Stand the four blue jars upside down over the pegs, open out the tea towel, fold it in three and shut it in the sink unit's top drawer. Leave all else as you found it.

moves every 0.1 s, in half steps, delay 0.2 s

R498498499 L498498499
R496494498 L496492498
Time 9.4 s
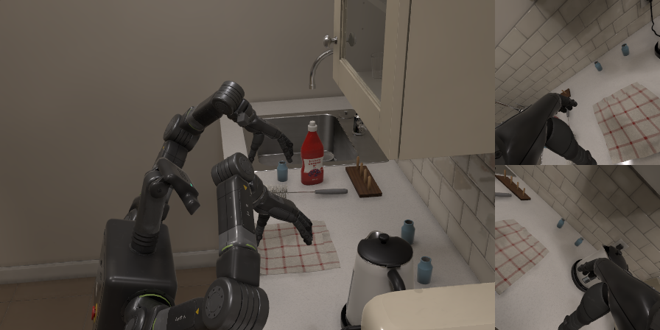C526 R511691536500600500598500520096t515488623i521606624m504606625r487607622l472604602e487676459 L508684624500600500402500480096t515512623i521394624m504394625r487393622l472396602e442679670

R494484499e511498505 L494482499501500498500e512498499
R492470498501500498500e514490507 L492470498e516492499
R494460499e510478507 L492460498e514480498
R495452497e505470507 L493452496e510470494
R496444498e504466511 L496444498e510464489
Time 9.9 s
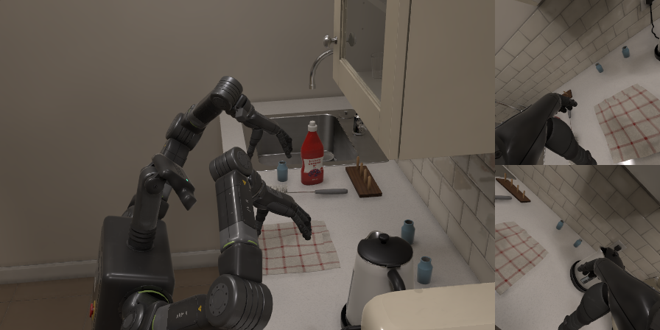C526 R511687536501600500598499520096t515488623i521606624m504606625r487607622l472604602e488675460 L507679624501600500402501480096t515512623i521394624m504394625r487393622l472396602e444678669

R498450499e502466510 L498448499500500500500e507466490
R500456500499500497500e499466506 L500456500e504468493
R498458499e496466503 L500460500e501466494
R498458499500500500500e496466503 L498458499e499466493
R498458499e495466504 L496456498e499464493
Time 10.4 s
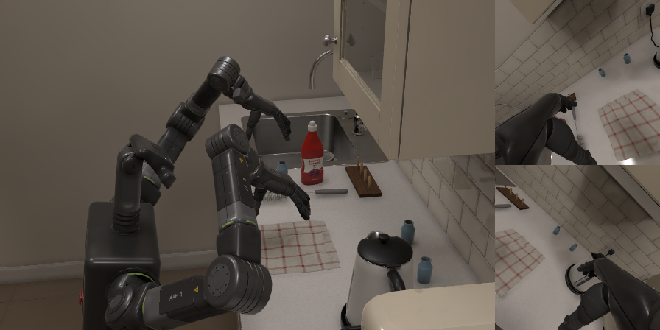C526 R510673536502600500598498520096t515488623i521606624m504606625r487607622l472604602e488666462 L507666624501600500402501480096t515512623i521394624m504394625r487393622l472396602e446669667

R498460499e496468503 L499460497e501468494
R498460499e498466504 L501460498e501466494
R500458500e495464504 L500458500e499464493
R500460500e495466504 L498460499e499466493
R498464499e498470504 L498464499e501470494
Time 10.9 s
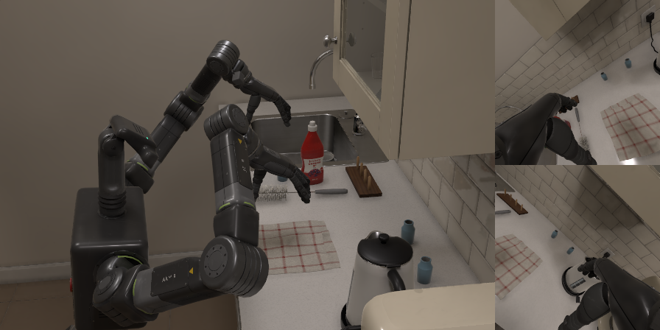C526 R510662536501600500598499520096t515488623i521606624m504606625r487607622l472604602e487656463 L507654624501600500402501480096t515512623i521394624m504394625r487393622l472396602e446659665

R498462499e500470504 L500462500e501470494
R500462500e500470504 L500462500e501468494
R500460500e499468506 L500460500e504468493
R498460499e500470504 L498460499e504470493
R498458499500500500500e501470507 L499458497e506468492
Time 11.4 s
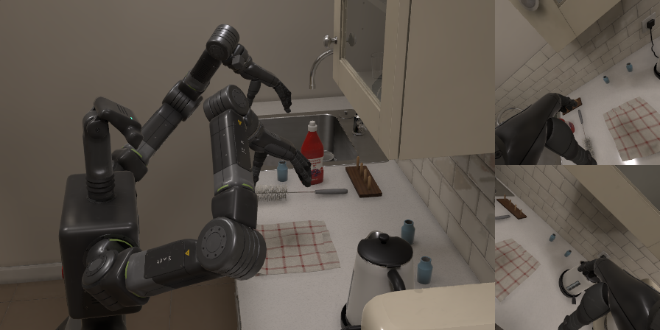C526 R511652536501600500598499520096t515488623i521606624m504606625r487607622l472604602e486648464 L507645624501600500402501480096t515512623i521394624m504394625r487393622l472396602e446650663

R500460500e504472509 L501460498e509470491
R500466500499500502500e505474507 L500466500e507474495
R501478498e506484505 L500478500499500502500e508484497
R500488500e508498506 L500488500e512496495
Re508506506 Le512504495
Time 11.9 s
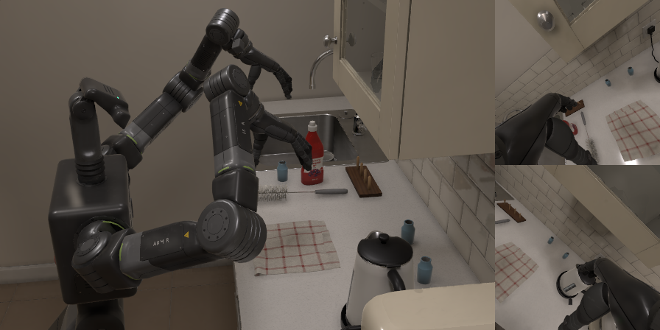C526 R511643536500600500598500520096t515488623i521606624m504606625r487607622l472604602e487640466 L508635624501600500402501480096t515512623i521394624m504394625r487393622l472396602e447642661

hold
hold
hold
hold
hold
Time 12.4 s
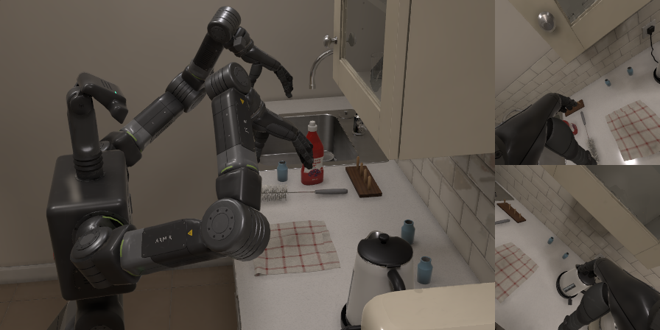C526 R511642536500600500598500520096t515488623i521606624m504606625r487607622l472604602e489640467 L508635624500600500402500480096t515512623i521394624m504394625r487393622l472396602e449642661

Li501500500r500508501l500501501
Li502500500m501500500r500538496l502520507
Li502500500m502500500r502563471l505552498
Lr502553450l507562471
Lr502526452l505541452
Lr501505473l502514462
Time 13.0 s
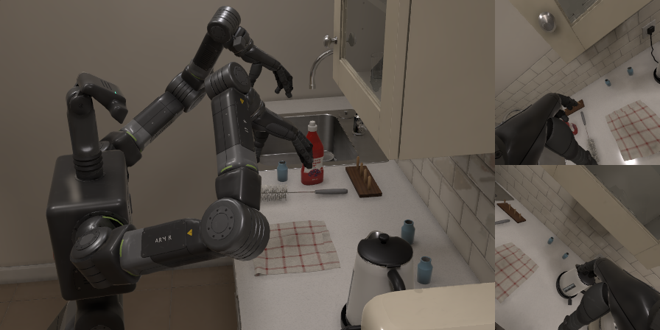C526 R511642536500600500598500520096t515488623i521606624m504606625r487607622l472604602e488640467 L508634624500600500402500480096t515512623i523395624m505394625r487434616l474420609e449642661

Ll500500483
hold
Lr500500499l500499498
Ri501500500r500492501l500499501 Lr500499499
Ri502500500m501500500r500462496l502480507
Rm502500500r502437471l505448498 Ll501500499
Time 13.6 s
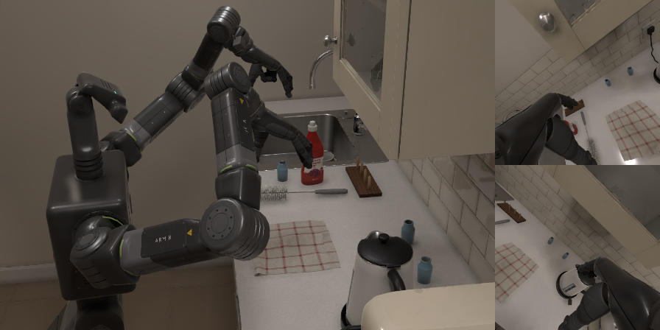C526 R511642536500600500598500520096t515488623i521606624m504606625r487607622l472604602e488640467 L508634624500600500402500480096t515512623i523394624m506394625r490460567l478461561e449642661

Ri502500500m502500500r502447450l507438471
Rr502474452l505459452
Rl502486462
Rr501500491l500500483
hold
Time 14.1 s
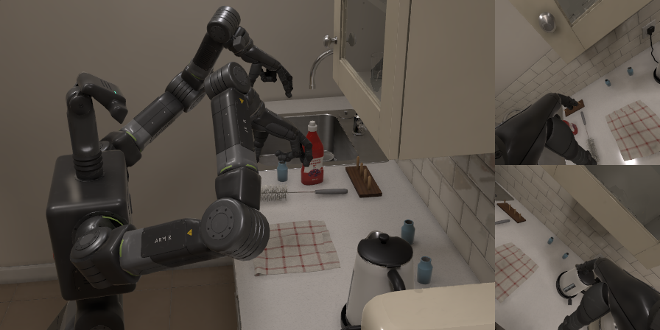C526 R511642536500600500598500520096t515488623i524605624m506606625r489540576l479538578e488640467 L508634624500600500402500480096t515512623i523394624m506394625r490460566l479461560e449642661

Rr500500498l500501497 B500501500
Rl501501499 B500506499
Rl501500499 B501512498
B502519498
B502525497
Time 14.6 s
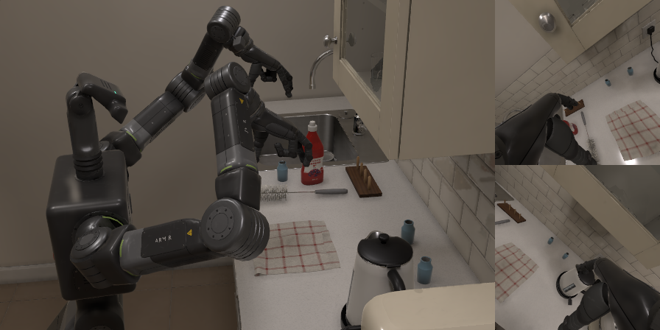C526 R511642536500600500598500520096t515488623i524605624m506606625r490540566l478539560e488640468 L508634624500600500402500480096t515512623i523394624m506394625r490460566l479461560e449642662

L497500510500500500500 B502531496
B503536496
L496498500 B503541495
R498498499 B504546494
B504551494
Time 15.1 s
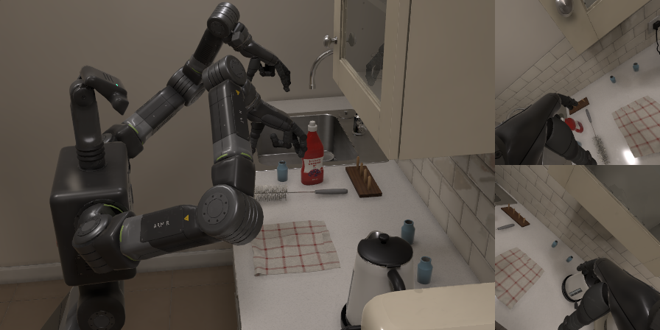C526 R509642550500600500598500519096t515488623i524605624m506606625r490540566l479539560e486640482 L507634638500600500402500481096t515512623i523394624m506394625r490460566l479461560e448642676

B504555494
B504558493
B505561492
B505563492
B505565492
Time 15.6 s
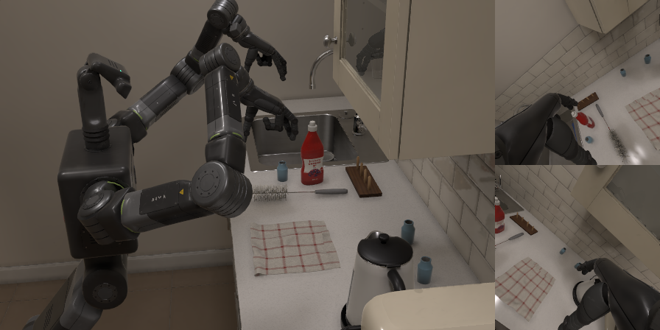C526 R506642575500600500599500516096t515488623i524605624m506606625r490540566l479539560e480640508 L506634664500600500401500484096t515512623i523394624m506394625r490460566l479461560e448642703

B505565492
B505566492
B505565492
B506564492
B505562492
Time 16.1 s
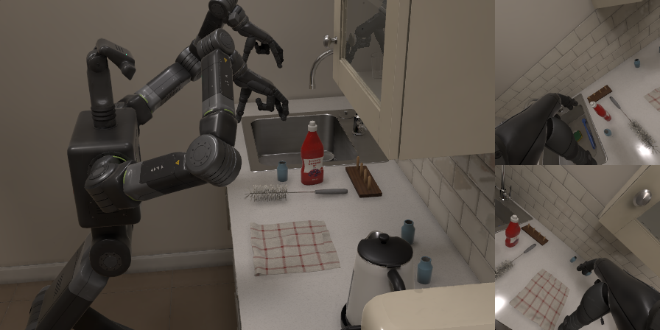C526 R503642608500600500599500513096t515488623i524605624m506606625r490540566l479539560e475640541 L505634696500600500401500487096t515512623i523394624m506394625r490460566l479461560e449642736

B505561492
B505558493
B504555494
B504549494
B504546494
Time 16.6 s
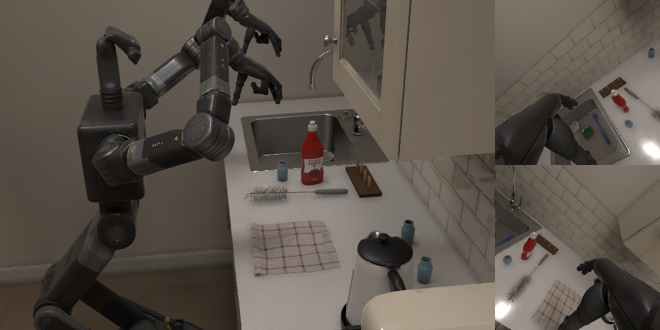C526 R500642639500600500599500510096t515488623i524605624m506606625r490540566l479539560e471640573 L506634727500600500401500490096t515512623i523394624m506394625r490460566l479461560e451642769

B503540495
B502535496
B502530496
B502524497
B501518498
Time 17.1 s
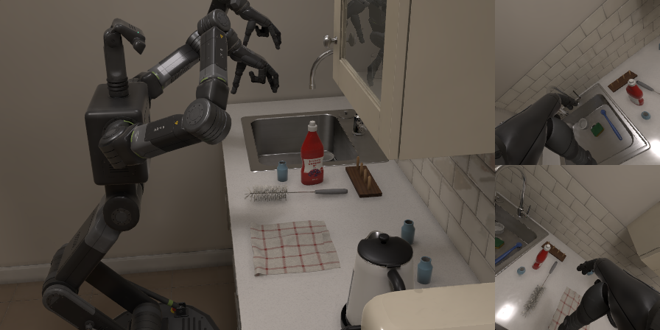C526 R499642661500600500600500508096t515488623i524605624m506606625r490540566l479539560e468640595 L507635749500600500400500492096t515512623i523394624m506394625r490460566l479461560e452642791

B501512499
hold
hold
hold
hold
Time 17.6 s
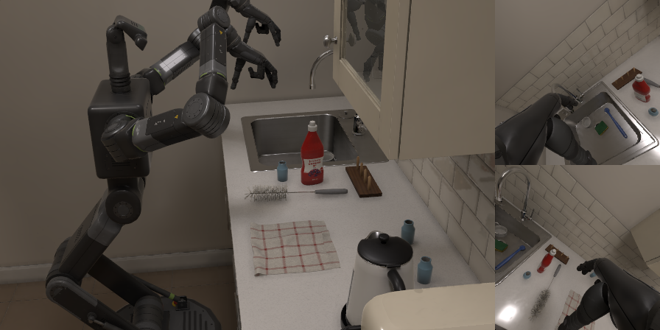C526 R499642669500600499600500508096t515488623i524605624m506606625r490540566l479539560e468640603 L507634757500600500400500492096t515512623i523394624m506394625r490460566l479461560e453642800

hold
hold
hold
hold
hold
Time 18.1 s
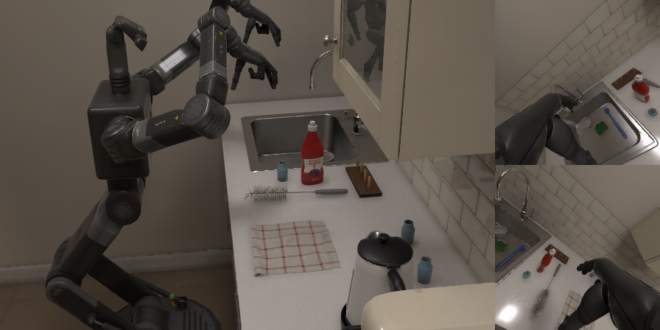C526 R499642668500600500600500508096t515488623i524605624m506606625r490540566l479539560e468640603 L507634756500600500400500492096t515512623i523394624m506394625r490460566l479461560e453642800

R504514506500510500500t500502501i500496501m500498500e497494501 L503524515494500499500t500498500i501505501m500502500e484514528
R508530515500522500500t500507501i500490501m500493500e495486504 L510550534485500499500t500493501i501510501m500507500e462530557
R511542526500530500500t500511501i500486501m500488500e495478511 L515572550479500498500t500489501i500514501m500512500e454546569
R513546531500534500500t500513501i500488500m500488500e494472517 L518580556477500497500t500486501i500512500m500512500e456562565
R514550530500536500500t500512500i500496500m500488500e494468521 L520584557477500497500t500488500i500504500m500512500
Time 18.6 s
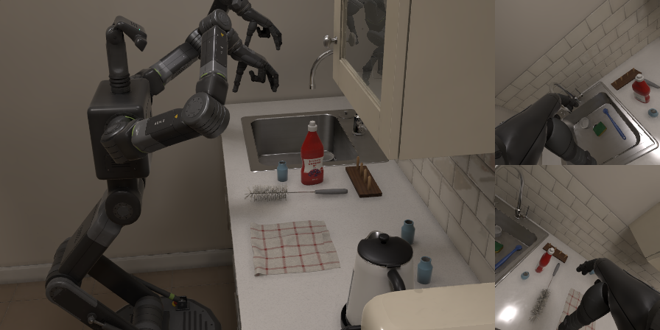C526 R500645669500600500600500500096t515491624i524600625m506604625r490540566l479539560e467638603 L508640759500600495400500492096t515510623i524400625m506396625r490460566l479461560e449645806

R514550525501536498500t500505500i500496500m500495500e494466529 L519584555476500499500t500496500i500504500m500505500
R515550523501536498500t500505500i500497500m500495500e496466534 L518582552476500499500t500496500i500503500m500505500
R515550523500536500500t500505500m500498500e499468542 L517584551477500497500t500495500i500503500m500501500e455568535
R514550525500536500500t500516499i499494500m500493499r500501498l500501498e498468548 L518582552477500497500t500485500i500505500m500505500r500500498l500500498
R514550525500536500500t500502500i500499500m500498500r500501500l500501500e497468555 L518584552477500497500t500498500i500501500m500502500r500500499l500500499
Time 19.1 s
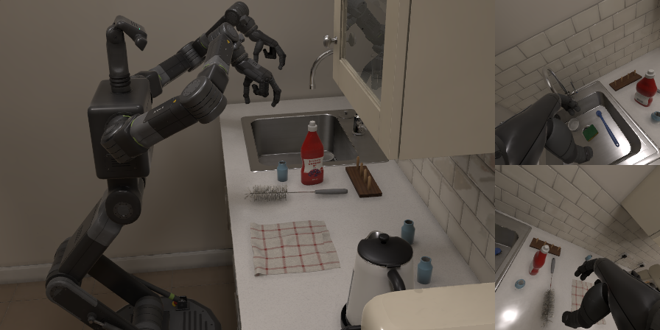C526 R505659678500600500594500467069t515505624i524588626m506589625r490540566l479539560e466630610 L514663774502596473400500493069t515495624i524412626m506411625r490460566l479461560e437663821

R514550525500536500500t500496500r500500501e497470559 L518582552479498498500t500503500r500500501l500500501
R515548523501536498500l500500501e497472563 L516576548479498498500r500500501l500500501
R515548523501536498500t500496500m500501500e502484566 L513558536483500498500i500499500
R515550523500536500500e514502565 L510542525489500499500
R515552523500534500500 L505520512494500499500
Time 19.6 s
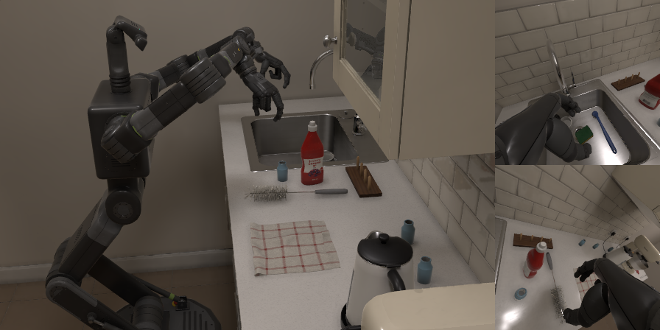C526 R509674685500600500578500437062t515508624i524586626m506585625r490540566l479540560e465622625 L520685787503589454400500492062t515491625i524414626m506414625r490460566l479461560e425676827

R515550523500534500500 L501506503
R515550523500536500500
R514550525501536498500
R514550525501534498500
R514550525500536500500
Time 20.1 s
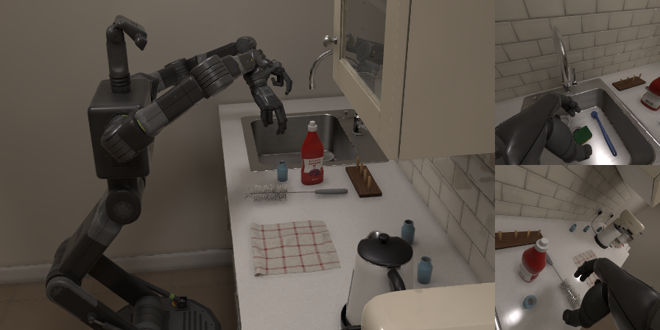C526 R514688692499600500553500415064t515507624i524586626m506586625r490540566l478539560e471627642 L521691791504586449400500493063t515492624i524414626m506414625r490460566l479461560e423678828

R514550525500536500500e526568551
R515552523501534498500e530584547
R514562521501532498500e525590540
R512566517500528500500e516584539
R505562512500518500500e512574529
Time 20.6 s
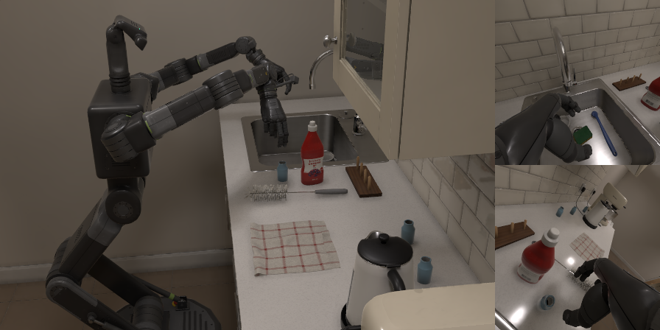C526 R519702700500600500522500402064t515507624i524586626m506586625r490540566l478539560e477643656 L521691791504586449400500492063t515492624i524414626m506414625r490460566l479461560e423678828

R500548504e508554511
R498526499
R497508496501500498500
hold
R499498497
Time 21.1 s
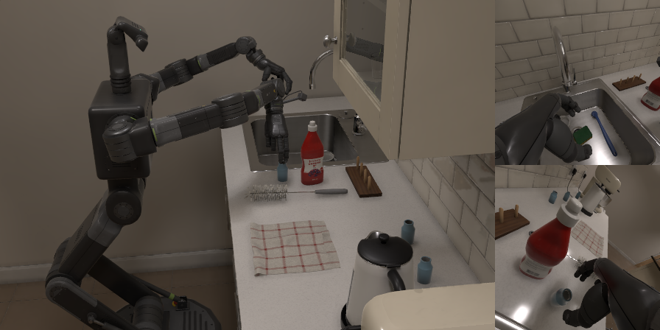C526 R521716703500600500508500400064t515507624i524586626m506586625r490540566l478539560e481659661 L521691791504586449400500492063t515492624i524414626m506414625r490460566l479461560e423679828

hold
hold
hold
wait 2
R496496495 L497496496
L496494495
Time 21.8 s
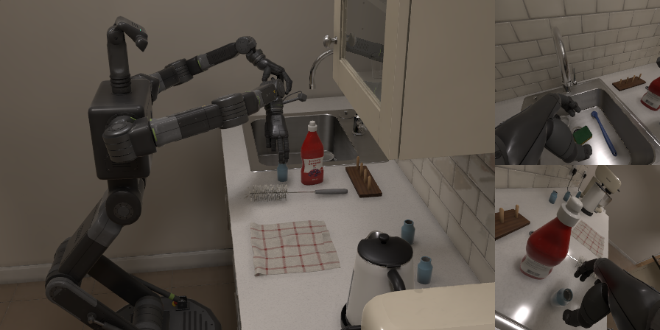C526 R521717703500600500508500400064t515507624i524586626m506586625r490540566l478539560e481659661 L521691791504586449400500493063t515492624i524414626m506414625r490460566l479461560e423679828

R497496496
R497496496
hold
hold
R497530496t500505500i500496500m500496500
R498560495t500510500i500491500m500490500e505548498
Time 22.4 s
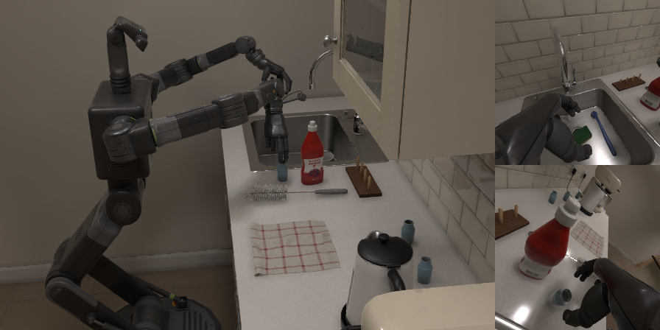C526 R520716702500600500508500400064t515507624i524586626m506586625r490540566l478539560e481659660 L521691791504586449400500493063t515492624i524414626m506414625r490460566l479461560e423679828

R498566495t500512500i500488500m500488500e506558501
R497550496t500511500i500488500m500488500e502536505
R496530498t500510500i500488500m500488500e499516506
Rt500497500i500494500m500495500e499504506
Ri500499500m500495500
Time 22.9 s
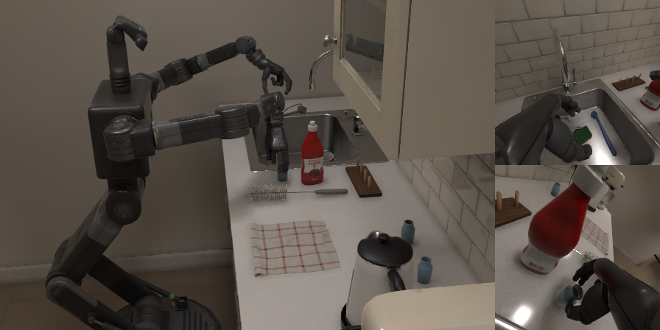C526 R520729702500600500508500400040t515519625i524574626m506574625r490540566l478539560e482668660 L521691791504586449400500492063t515492624i524414626m506414625r490460566l479461560e423678828

Rt500506499i499497499m500499499r500500499l500500499
Rt501516497i499493498m500496498r500500497l500500497
Rt501521496i499491498m500494497l501500497
Rt501511498i499493498m500495498r500500497
Rr500500497l501501498
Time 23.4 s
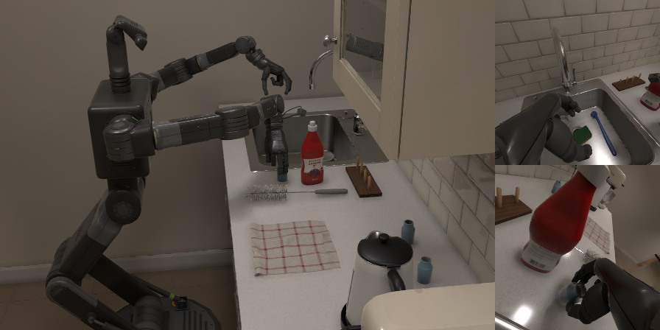C526 R520730702500600500508500400032t515521624i524569625m506567625r490540565l478540559e482668660 L521691791504586449400500492063t515492624i524414626m506414625r490460566l479461560e423678828

Rl501501498
Rr500500497l500500498
Rm500496499r500500497l500500498
hold
R497492496r500501497l500501498 L496496494
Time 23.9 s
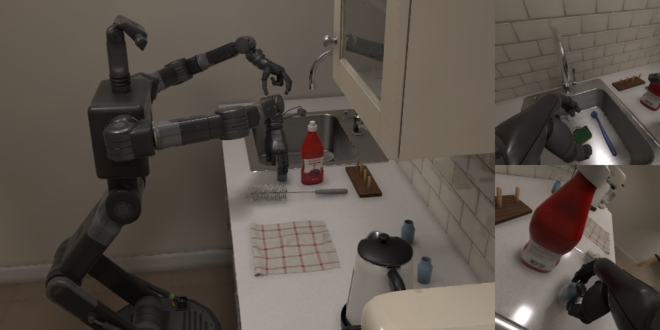C526 R520730702500600500508500400031t515522624i524568625m506567624r490540560l479540555e482668660 L521691791504586449400500493063t515492624i524414626m506414625r490460566l479461560e423678828

R497462496503500499500 L494492472490496506500
R497430496507498499500 L492488449482492513500
R494414490515496497500t502511498r500501499l500501498 L489484429476488517500
R492414485525492495500e500430437 L488482422472488519500e509502496
R489432481533490492500t502512498r500501499e495424421 L488482418471488521500
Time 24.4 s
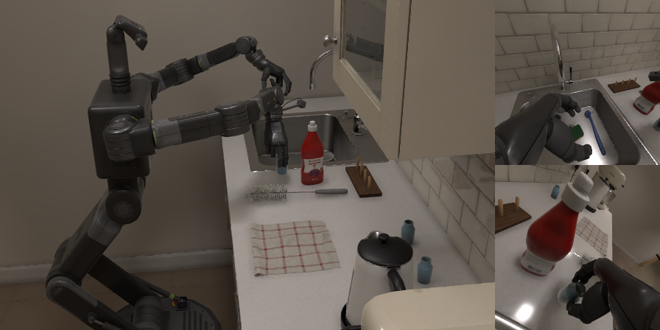C526 R520720702501600504509503400031t515522624i524568625m506566625r490541557l478541552e482664658 L520689783501581441401493489063t515492624i524414626m506414625r490460566l479461560e424679827

R489454481535490493500t501514497i499492498m500495498r500501499e493446418 L487482419471488521500
R488466483535490493500t501515497i499491498r499502499e493474413 L487484419471486521500
R490466484538488492500t502516496m500494498e493490413 L489484420469486520500
R491466482538488492500 L487484419469488520500
R489466481536488491500 L485486419471488521500
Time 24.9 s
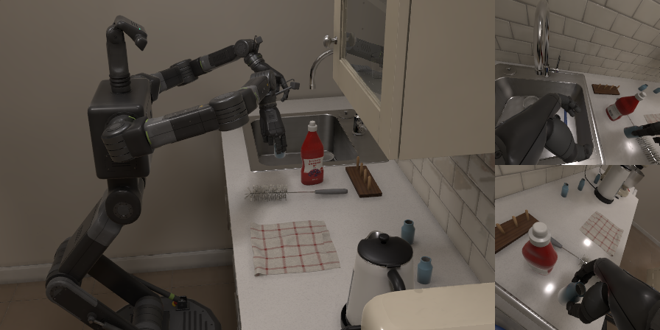C526 R518706699506594534519532407030t515522624i524568625m506566624r490543556l478542551e481650637 L517684761496561421406470482063t515492624i524414626m506414625r490460566l479461560e429679825

R488466483536490491500 L485484419472488519500
R491468482535490493500t501510498i499493498m500496499e484526425 L485484419472486519500
R491468482535488493500 L487484419469486520500
R491468482538488492500 L486484417469488520500
R490470484538488492500 L485486419471488521500
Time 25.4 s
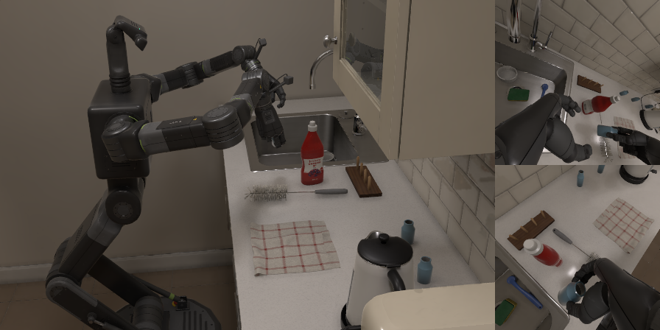C526 R516697696508577564532559425030t515522624i524569625m506566625r489543556l478542551e477652614 L514680739497537407417448482063t515492624i524414626m506414625r490460566l479461560e434681822

R492470485536488491500 L485486419471488521500
R492470485536490491500 L485486419469488520500
R492470485536490491500 L485486423472488519500
R490468484536488491500 L487488437478490516500
R491468487536488491500 L490490457484492510500e515500488
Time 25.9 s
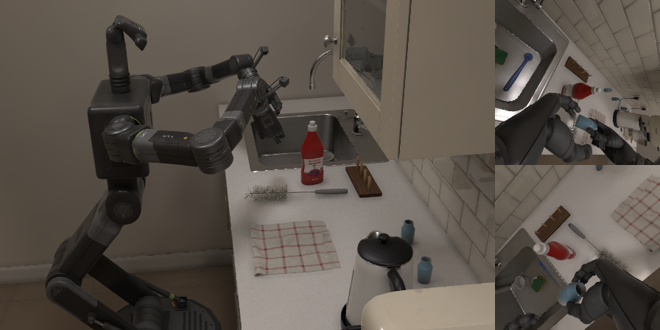C526 R514688693505550586544577453030t515522624i524569625m506566625r489543556l478542551e470661596 L511676717503510401430429491063t515492624i524414626m506414625r490460566l479461560e442684816

R491470487538488492500 L494494477491496504500
R490470488538488492500 L496496491496498503500
R492472489536490491500t501512497i499492498 L498498499
R494472490533490492500t501511498i499493499
R493478492528492494500
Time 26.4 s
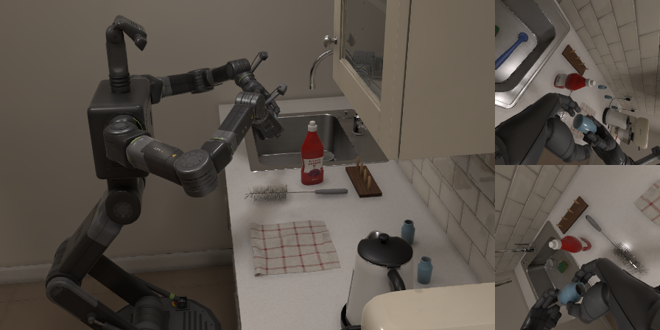C526 R512679690498519598553583485030t515522624i524569625m506566625r489543556l478542551e461670583 L510674708508500400436423495063t515492624i524414626m506414625r490460566l479461560e446685813

R496484494520494497500
R496490498511496496500
hold
R496496500
hold
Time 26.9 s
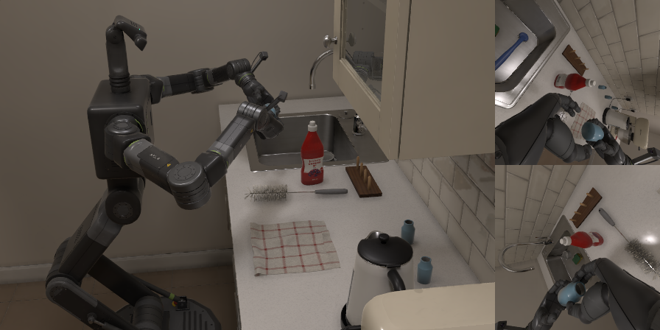C526 R511674688492500600557582504030t515522624i524569626m506566625r489543556l478542551e456676578 L510674708508500400436423495063t515492624i524414626m506414625r490460566l479461560e446685813

hold
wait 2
R499498502
R498500504 L498498504
hold
L496498503
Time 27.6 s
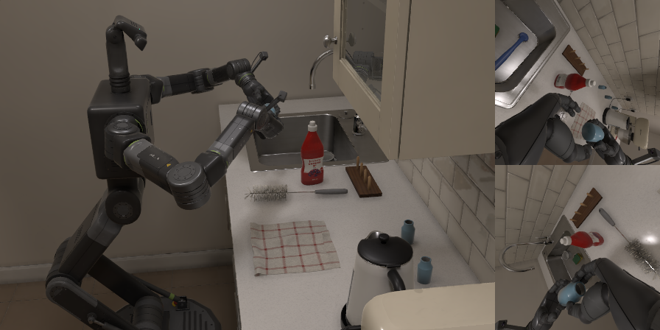C526 R511674688492500600557582504030t515522624i524569626m506566625r489543556l478542551e456676578 L510674708508500400436423495063t515492624i524414626m506414625r490460566l479461560e446685813

hold
hold
L499498475500498500500t500497500i500502500m500503500
L500498451498496499500t500492500i500508500m500508500
L499498445t500488500i500511500m500512500
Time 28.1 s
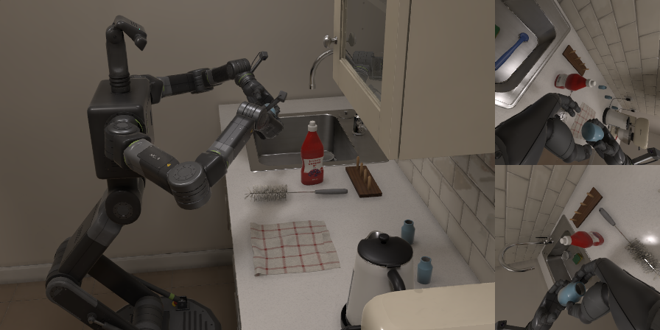C526 R511674689492500600557582504030t515522624i524569626m506566625r489543556l478542551e456676578 L510674709508500400436423495063t515492624i524414626m506414625r490460566l479461560e446685813

L498498456498498499500t500489500i500512500m500512500
R497496501 L498496477t500490500i500512500m500512500
L498496495500498500500t500490500i500506500m500505500
L497498501t500497500i500506500m500505500
Lt500498499i499503499m500501499
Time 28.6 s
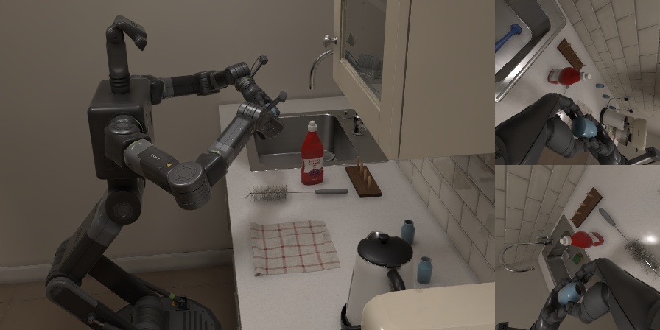C526 R511674688492500600557582504030t515522624i524569626m506566625r489543556l478542551e456676578 L510674698510499401436424495035t515479625i524428626m506429625r490460566l479461560e452685807

Lt501491497i499506498m500505498r500500498l500500498
Lt502483496i499508498m500506498r500500497l501500497
Li499508498m500506498r500500497
Lt501483496i499510498m500507498r500500497l501499497
Lr500500497
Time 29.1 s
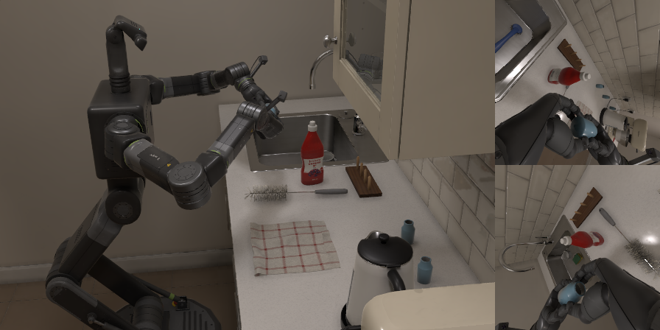C526 R511674688492500600557582504030t515522624i524569626m506566625r489543556l478542551e456676579 L510674698511499401436423494031t515478624i524431625m506433625r490460564l479461558e453685806

Lr500500497l500500498
Lr500500497l500500498
hold
Lt502483496r500499497l500499498 B500500499
B501496492
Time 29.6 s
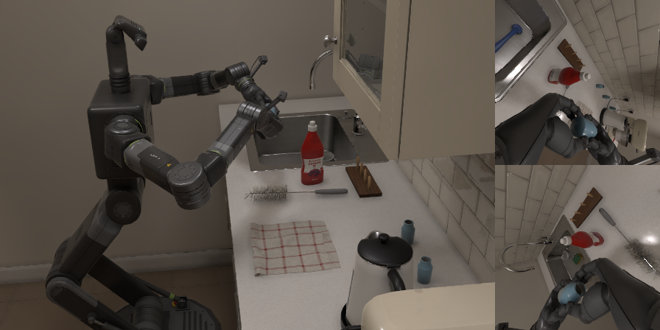C526 R511674688492500600557582504030t515522624i524569626m506566625r489543556l478542551e456676579 L510674698511499401436423494030t515477624i524431625m506433625r490460559l479460554e453685806

B502488478
Lr500499499l500499499 B504480461
R499500488502500501500 B505473448
Re497492496 B505468439
Lr499499499 B505465433
